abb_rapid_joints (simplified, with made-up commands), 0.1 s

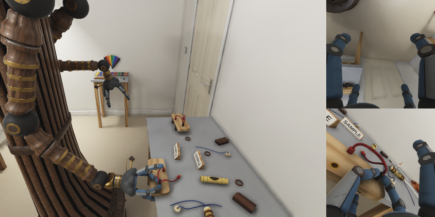R joints -4 -22 6 68 9 42 85, 490 -321 41, 99 -15 -4, -15 -99 2, 11, tips 0 -16 178, 116 0 177, 0 15 178, -115 0 177. L joints -8 -51 21 140 2 -76 -32, 239 425 190, 23 26 -94, -87 48 -8, 195, tips 0 110 179, 110 0 179, 0 -110 179, -110 0 179. Torso joints 605. Base. Camera 380 -902 757, 16 88 -45, 99 -15 6
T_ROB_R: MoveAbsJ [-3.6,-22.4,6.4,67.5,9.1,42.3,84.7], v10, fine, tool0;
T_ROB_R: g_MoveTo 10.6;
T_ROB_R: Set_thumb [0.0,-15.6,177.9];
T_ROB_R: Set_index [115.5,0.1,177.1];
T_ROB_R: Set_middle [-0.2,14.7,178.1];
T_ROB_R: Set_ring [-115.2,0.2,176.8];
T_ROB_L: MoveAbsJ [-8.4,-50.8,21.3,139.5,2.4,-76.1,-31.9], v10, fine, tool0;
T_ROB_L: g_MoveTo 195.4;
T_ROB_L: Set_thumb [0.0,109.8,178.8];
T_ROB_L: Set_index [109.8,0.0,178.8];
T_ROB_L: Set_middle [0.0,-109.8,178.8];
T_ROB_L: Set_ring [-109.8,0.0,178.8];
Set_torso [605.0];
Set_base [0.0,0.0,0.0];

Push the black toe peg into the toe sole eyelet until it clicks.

T_ROB_R: MoveAbsJ [-3.5,-22.4,6.4,67.6,9.2,42.2,84.7], v10, fine, tool0;
T_ROB_R: g_MoveTo 0.0;
T_ROB_R: Set_thumb [0.0,-10.7,175.1];
T_ROB_R: Set_index [116.0,0.1,176.3];
T_ROB_R: Set_middle [-0.4,6.2,173.6];
T_ROB_R: Set_ring [-115.3,0.3,176.7];
Set_base [0.0,-0.2,0.0];
